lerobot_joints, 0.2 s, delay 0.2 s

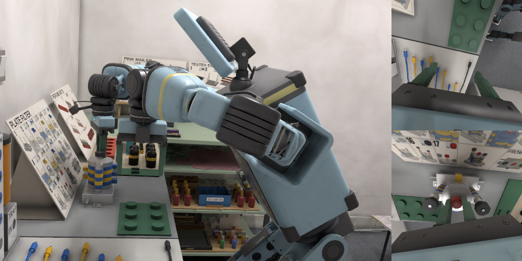R joints 142 9 -105 76 -68 85 44, 556 -19 142, 0 0 -100, 32 -95 0, 24. L joints 150 58 -100 117 -71 96 -32, 441 273 186, 0 0 -100, -100 1 0, 88. Torso joints 331. Base. Camera 467 1206 484, -16 -97 -20, -99 14 9
{"right_j1.pos": 142.1, "right_j2.pos": 9.5, "right_j3.pos": -104.9, "right_j4.pos": 76.0, "right_j5.pos": -68.0, "right_j6.pos": 84.5, "right_j7.pos": 44.2, "right_grip.pos": 22, "left_j1.pos": 150.4, "left_j2.pos": 57.8, "left_j3.pos": -100.4, "left_j4.pos": 116.8, "left_j5.pos": -70.7, "left_j6.pos": 95.6, "left_j7.pos": -31.8, "left_grip.pos": 80, "t1.pos": 331.4, "forward.pos": 0.0, "left.pos": 0.0, "turn_left.pos": 0.0}

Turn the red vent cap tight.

{"right_j1.pos": 145.9, "right_j2.pos": 8.2, "right_j3.pos": -110.6, "right_j4.pos": 76.2, "right_j5.pos": -63.2, "right_j6.pos": 80.9, "right_j7.pos": 90.5, "right_grip.pos": 14, "left_j1.pos": 150.5, "left_j2.pos": 57.8, "left_j3.pos": -100.3, "left_j4.pos": 116.8, "left_j5.pos": -70.6, "left_j6.pos": 95.7, "left_j7.pos": -31.8, "left_grip.pos": 80, "t1.pos": 330.9, "forward.pos": -0.1, "left.pos": 0.1, "turn_left.pos": 0.0}
